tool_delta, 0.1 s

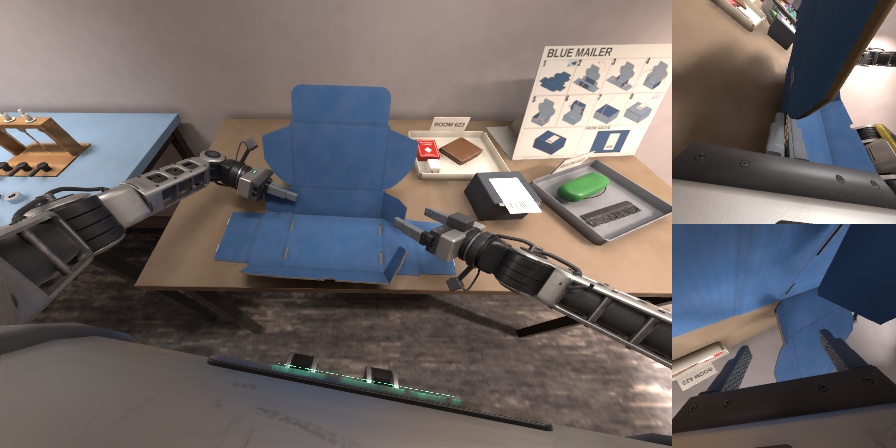R 179 404 301, -56 35 76, -83 -27 -49, 95. L -112 433 395, 93 29 -21, -6 -43 -90, 3. Base. Head 9 55. Camera 1285, 0 82 58, 100 0 0

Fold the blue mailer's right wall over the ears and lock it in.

R499495490505508514515 L500500499500501501497 B500500500 E500500
